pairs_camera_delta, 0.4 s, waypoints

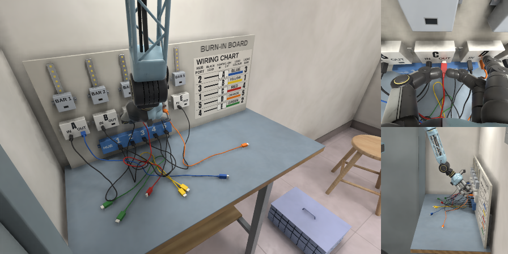R -186 -35 741, -29 23 93, 90 -27 35, 7, tips 0 -17 159, 30 96 176, 0 13 162, -30 96 175. Camera 505, -3 -86 -51

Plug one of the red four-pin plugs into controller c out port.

position x=-4 y=-7 z=+14 rotation rx=+0.2 ry=+1.5 rz=+0.9 grip=-7 thumb thumb_x=+0 thumb_y=+25 thumb_z=-17 index index_x=+0 index_y=+0 index_z=+0 middle middle_x=+0 middle_y=-36 middle_z=-29 ring ring_x=+0 ring_y=+0 ring_z=+0
